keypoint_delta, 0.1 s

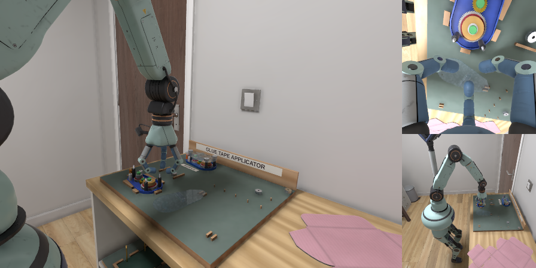R -111 267 618, -1 100 0, 84 1 55, 35, tips 0 -26 132, 22 13 133, -22 13 133. Base. Camera 357, 1 23 97, 100 -4 0

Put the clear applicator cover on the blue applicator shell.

R543502473498500503500500499t500500500i500500500m500500500 B500500500
